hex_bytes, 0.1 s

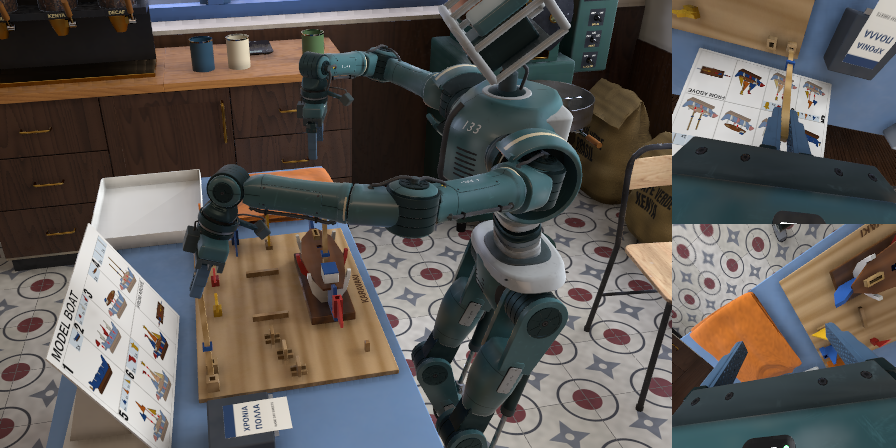R -60 694 1607, -1 100 -1, -11 -1 -99, 110. L -256 696 981, -35 93 -7, 19 0 -98, 9. Base. Camera 1809, -1 50 87, 100 1 0

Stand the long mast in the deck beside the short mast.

80080080080080080000085A76A779800800800FF7800800800
